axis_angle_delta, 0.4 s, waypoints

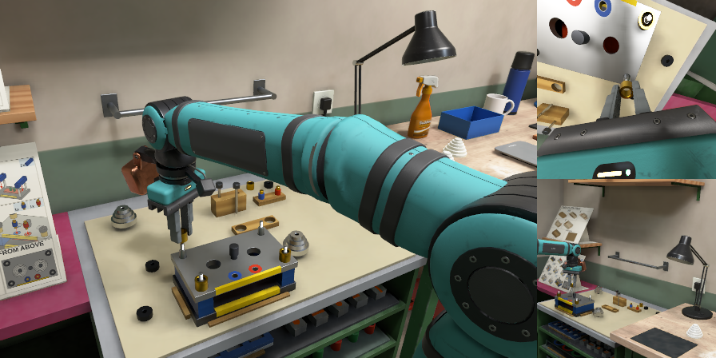R 549 -73 142, 0 0 -100, -17 99 0, 21. Camera 8 333 601, 56 -69 -45, -77 -64 4

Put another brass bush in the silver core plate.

position: -0.2 -0.1 -0.7; gripper: 0.0
